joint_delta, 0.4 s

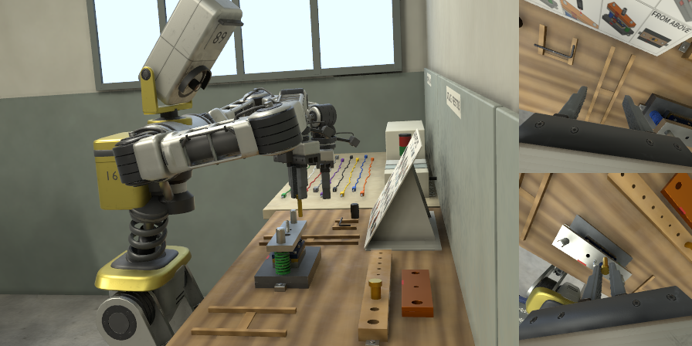R joints 100 12 -83 108 -78 96 46, 330 17 191, 1 -1 -100, 77 -64 1, 14. L joints 125 72 -124 121 -81 84 52, 359 308 134, 0 -1 -100, 12 -99 1, 65. Torso joints 413. Base. Camera 564 -1435 485, -21 96 -16, 98 21 -7

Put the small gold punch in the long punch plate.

R480438487516478473482486 L460577491339451504656476 B500500500
